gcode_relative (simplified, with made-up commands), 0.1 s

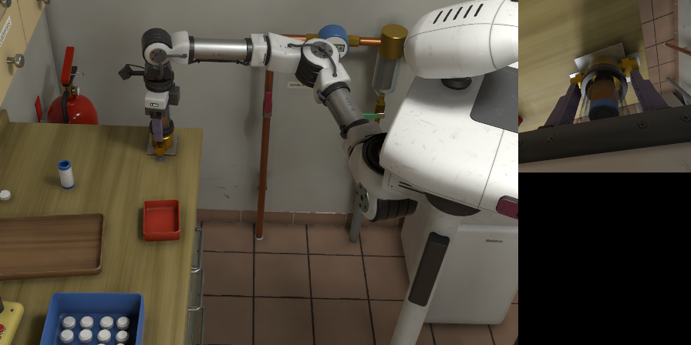R 810 -69 62, 1 0 -100, 32 -95 0, 70. Base. Camera 95 1059 1142, 28 -68 -68, -91 -41 4

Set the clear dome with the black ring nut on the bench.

G91 G1 X0.6 Y-0.1 Z-0.3 A-0.1 B-1.5 C-1.0 S69.9
